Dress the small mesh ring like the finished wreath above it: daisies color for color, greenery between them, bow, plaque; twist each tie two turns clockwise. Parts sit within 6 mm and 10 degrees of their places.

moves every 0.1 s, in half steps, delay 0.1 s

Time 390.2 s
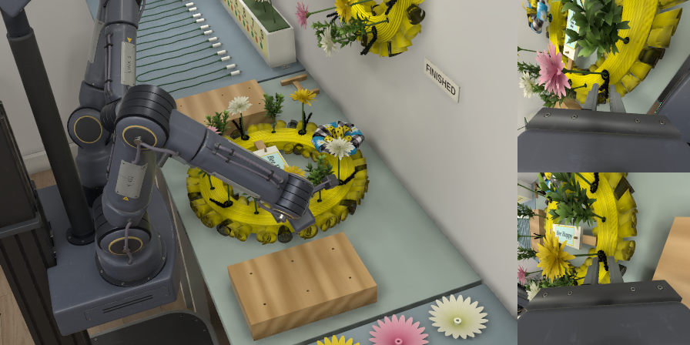C538 R490768559498574567537563431017e432673518 L435768613563575520434565463019e402675662

R498500501499580572520 L498500501565576520518e521508505
R498498501498550546500 L497498499541548513500
R498498501499516516500
hold
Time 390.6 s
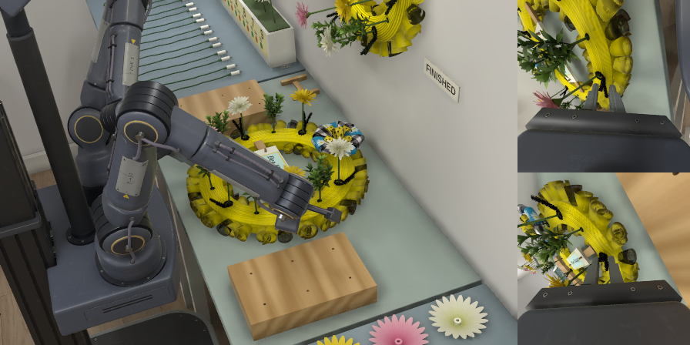C538 R490768559498574567468563429017e432673520 L435768613563575520423557528019e405677663

L498500501500500500500
hold
hold
hold
R498494497502464467500 L494496499484482494500
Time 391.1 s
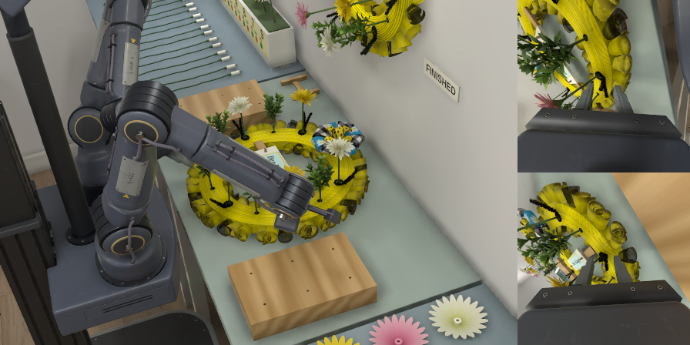C538 R490768559498574567466562430037e432673520 L435768613563575520423557530037e405677663

R498492494502428436500 L492492496469462490500
R498494494502416423500 L493492497465456488500
R499496498504414422500 L497496499465456488500
R498498501502416423500 L497500499465458488500
